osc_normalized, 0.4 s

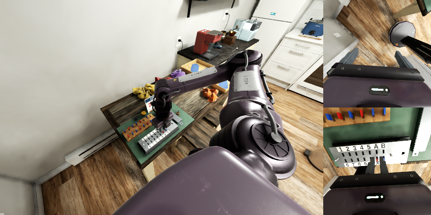R 372 -293 82, 0 0 -100, -2 -100 0, 14. L 468 275 367, 0 0 -100, -74 -67 0, 110. Base. Head -42 48. Camera 114 -53 661, 50 -45 -74, -67 -75 0

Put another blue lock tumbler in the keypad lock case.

[0.345, -0.006, 0.040, 0.000, 0.000, 0.000, 0.75, 0.002, 0.001, -0.001, 0.000, 0.000, 0.000, -1.00, 0.000, 0.000, 0.000, 0.000, 0.000]
